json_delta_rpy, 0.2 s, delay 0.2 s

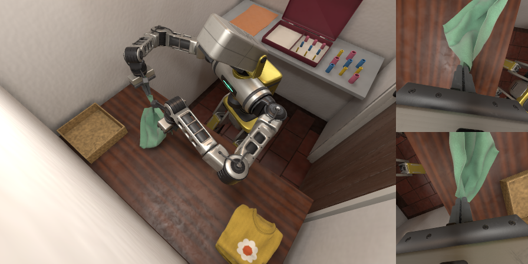R 417 -224 1031, -6 13 -99, 98 21 -3, 2. L 413 16 1032, 9 -23 -97, -96 -29 -2, 2. Base. Camera 554 479 1811, -27 -43 -86, -87 48 3

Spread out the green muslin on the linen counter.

{"right": {"position": {"x": -0.6, "y": 4.1, "z": 9.0}, "rotation": {"roll": 0.0, "pitch": 0.0, "yaw": -0.5}, "grip": 0.00}, "left": {"position": {"x": -2.1, "y": 8.3, "z": 9.1}, "rotation": {"roll": 0.0, "pitch": 0.0, "yaw": -0.4}, "grip": 0.00}}
